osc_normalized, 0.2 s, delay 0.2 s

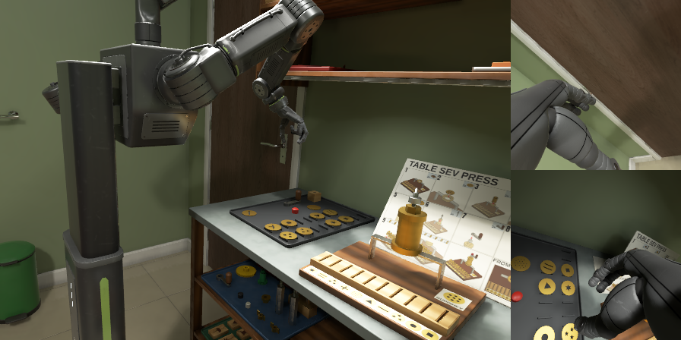R 506 -78 1132, 0 -1 -100, 81 -58 1, 39, tips 13 13 105, 20 65 105, 6 66 105, -9 34 55, -18 33 50. L 294 610 1240, 31 14 -94, -85 -40 -34, 81, tips 13 10 103, 18 -89 104, 3 -90 105, -11 -90 102, -24 -88 86. Base. Camera -286 -902 1304, 60 76 -24, 79 -60 6

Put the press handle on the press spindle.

[0.000, 0.000, 0.000, 0.000, 0.000, 0.000, 0.02, 0.000, 0.000, 0.000, 0.000, 0.000, 0.000, 0.000, 0.000, 0.000, 0.000, 0.000, 0.000, 0.000, 0.000, 0.000, 0.000, 0.000, 0.000, 0.000, 0.000, 0.000, -1.00, 0.000, 0.000, 0.000, 0.000, 0.000, 0.000, 0.000, 0.000, 0.000, 0.000, 0.000, 0.000, 0.000, 0.000, 0.000, 0.001, 0.013, -0.001]
